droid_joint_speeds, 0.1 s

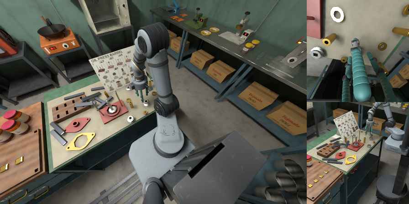R joints 31 -34 15 135 -9 34 -66, 454 -70 90, 1 -1 -100, 87 -49 1, 68. Torso joints 725. Base. Camera -1 129 746, 46 -31 -83, -56 -83 0

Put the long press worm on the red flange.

[0.10, -0.04, 0.04, 0.32, 0.10, -0.42, 0.07, 0.47, 0.000, 0.000, 0.000, 0.00]
